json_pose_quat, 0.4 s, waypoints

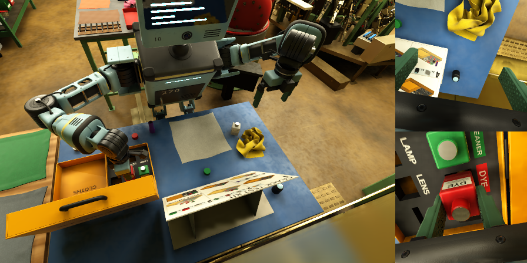R 467 -316 79, 1 -1 -100, 100 0 1, 39. L 470 240 339, 0 0 -100, 0 100 0, 110. Base. Camera 864 -199 812, -56 24 -80, 32 95 6
{"right": {"position": [0.467, -0.316, 0.079], "rotation": [0.006, 0.709, 0.706, 0.002], "gripper": 0.039}, "left": {"position": [0.470, 0.240, 0.339], "rotation": [0.000, 0.000, -1.000, 0.000], "gripper": 0.110}, "base": [0.000, 0.000, 0.000]}

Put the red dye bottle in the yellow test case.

{"right": {"position": [0.467, -0.316, 0.072], "gripper": 0.032}}
